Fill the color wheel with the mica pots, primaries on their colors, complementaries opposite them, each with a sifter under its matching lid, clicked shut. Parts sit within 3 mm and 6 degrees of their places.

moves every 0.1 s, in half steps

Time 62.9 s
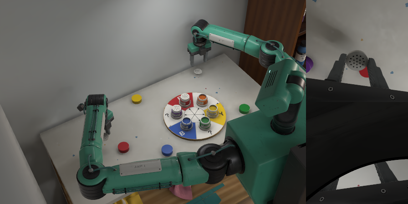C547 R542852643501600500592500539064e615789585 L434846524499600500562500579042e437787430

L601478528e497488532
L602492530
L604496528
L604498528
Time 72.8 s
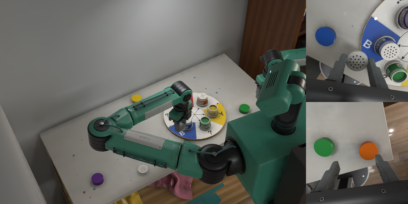C547 R617848578499600500593500538070e708783574 L517844533499600500562501579041e441782475

R555532493 L596498556
R529516496 L595498555e554494614
L592498552e563490606
R500498497 L578500546
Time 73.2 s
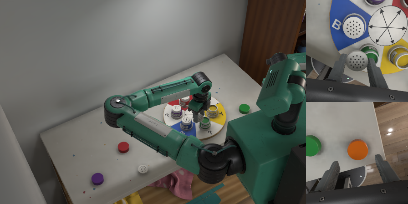C547 R622851577500600500592500538070e715785569 L538844545499600500562501579041e454780500

L560500534
L533496517
L510498503
hold
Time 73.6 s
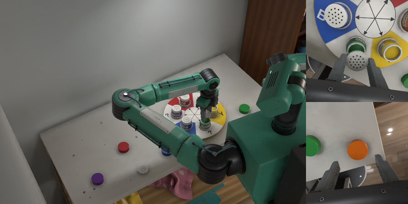C547 R622851577500600500593500538070e715785569 L544844548499600500562500579041e460780508

hold
hold
hold
L497498497
R498500499 L495500496
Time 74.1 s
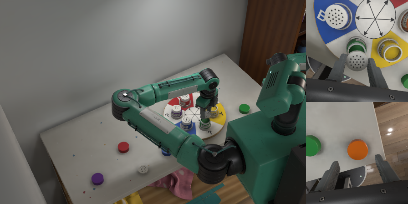C547 R622851577500600500593500538070e715785569 L544844548500600500562500579041e460780508

hold
R498498499
hold
hold
L498516499
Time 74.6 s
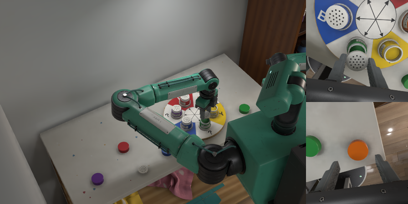C547 R622851577500600500593500538070e715786569 L543845548500600500562500579041e460780508

L498534499
L498536499
L498526499
L500518497
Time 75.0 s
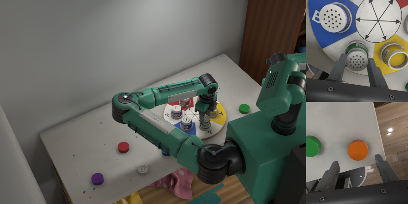C547 R622851577500600500593500538070e715786569 L543852548500600500562500578041e460785508

L500512497
L500508497
L498504499500500500522
hold
